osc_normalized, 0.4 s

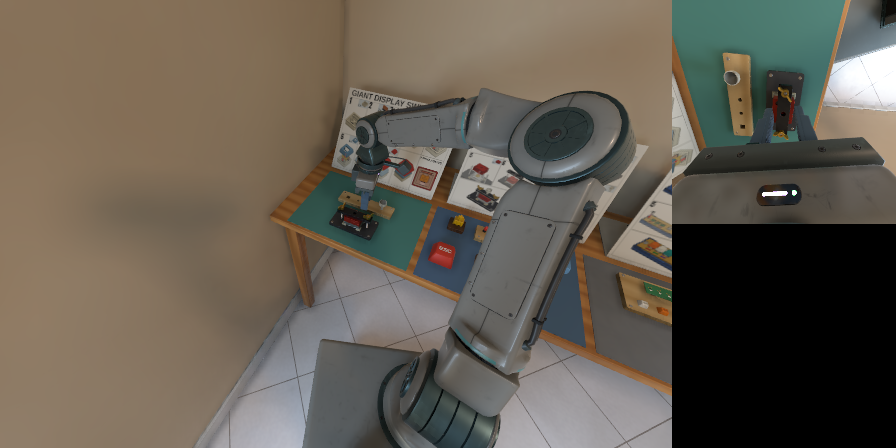R 534 139 122, -1 0 -100, -98 18 1, 30. Base. Camera 0 160 635, 64 8 -76, 13 -99 0

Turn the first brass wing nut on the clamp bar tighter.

[-0.026, -0.067, -0.097, 0.008, 0.003, 0.555, 0.45, 0.000, 0.000, 0.000]
